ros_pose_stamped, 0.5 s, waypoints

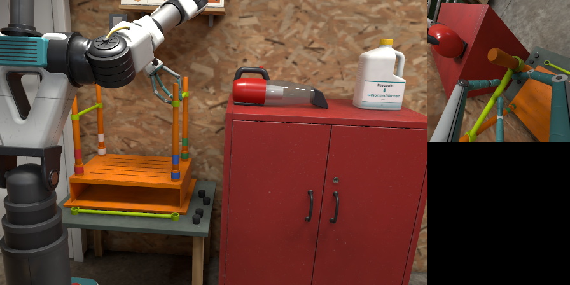R 621 -294 911, 2 -67 -74, 2 74 -67, 40, tips 0 -1 195, 32 22 187, -33 23 187. Base. Camera -821 -520 1154, 96 6 -28, 7 -100 3
pose: {position: {x: 0.6208, y: -0.2941, z: 0.9106}, orientation: {x: 0.008, y: 0.933, z: -0.359, w: 0.012}}
gripper: {position: 0.0402}
thumb: {thumb_x: 0.0000, thumb_y: -0.0007, thumb_z: 0.1946}
index: {index_x: 0.0324, index_y: 0.0216, index_z: 0.1865}
middle: {middle_x: -0.0326, middle_y: 0.0231, middle_z: 0.1869}
base: {forward: 0.0000, left: 0.0000, turn_left: 0.000}

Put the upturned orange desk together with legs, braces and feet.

pose: {position: {x: 0.6208, y: -0.2949, z: 0.8415}, orientation: {x: 0.010, y: 0.934, z: -0.358, w: 0.016}}
gripper: {position: 0.0409}
thumb: {thumb_x: 0.0000, thumb_y: 0.0087, thumb_z: 0.1906}
index: {index_x: 0.0314, index_y: 0.0162, index_z: 0.1862}
middle: {middle_x: -0.0322, middle_y: 0.0175, middle_z: 0.1861}
base: {forward: 0.0000, left: -0.0001, turn_left: 0.000}
